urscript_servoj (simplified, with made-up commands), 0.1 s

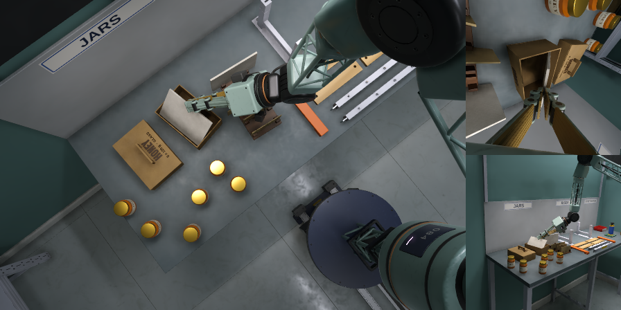R joints -6 60 117 -49 -53 59, 848 288 123, 49 66 -58, -16 72 68, 5. Torso joints 323. Camera 577 350 1104, 8 -6 -99, -61 -80 0
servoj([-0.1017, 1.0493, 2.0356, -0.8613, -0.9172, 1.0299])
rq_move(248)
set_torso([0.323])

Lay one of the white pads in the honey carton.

servoj([-0.1037, 1.0903, 2.0262, -0.8369, -0.9485, 0.9908])
rq_move(255)
